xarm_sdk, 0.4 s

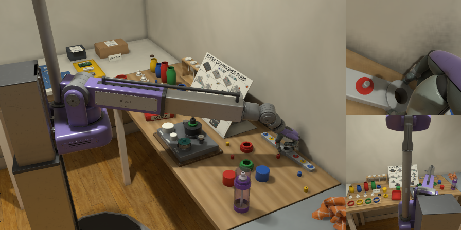R 873 -293 860, 0 -1 -100, 99 -13 0, 24, tips 15 16 122, 15 74 123, 6 35 83, -8 31 75, -17 31 67. Base. Camera 44 -1498 1856, 22 84 -50, 96 -28 -5
arm.set_servo_cartesian([873.3, -293.5, 859.7, 179.9, 0.4, 82.6])
arm.set_gripper_position(218)
arm.move_thumb(14.9, 15.6, 121.7)
arm.move_index(14.9, 74.2, 122.9)
arm.move_middle(6.3, 34.6, 83.3)
arm.move_ring(-8.4, 30.6, 75.2)
arm.move_little(-17.4, 31.2, 66.9)
base.move(0.0, 0.0, 0.0)

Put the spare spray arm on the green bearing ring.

arm.set_servo_cartesian([872.2, -293.9, 871.8, 179.9, 0.4, 82.6])
arm.set_gripper_position(71)
arm.move_thumb(16.3, 36.9, 116.8)
arm.move_index(17.2, 53.1, 118.8)
arm.move_middle(6.4, 32.4, 77.0)
arm.move_ring(-8.3, 29.0, 69.3)
arm.move_little(-15.9, 29.9, 60.7)
